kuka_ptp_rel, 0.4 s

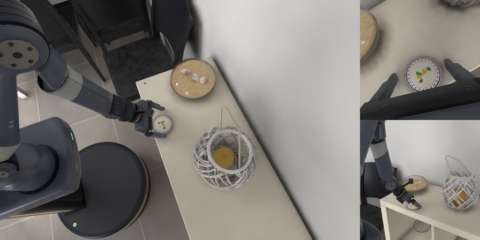R joints -13 53 113 -137 27 -16, 511 37 23, 59 -17 -79, -28 -96 1, 110. Torso joints 505. Camera 511 -269 765, 9 36 -93, 93 -36 -5

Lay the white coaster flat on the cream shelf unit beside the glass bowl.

PTP_REL {A1 0.07, A2 1.76, A3 -0.54, A4 -1.70, A5 0.89, A6 1.83}
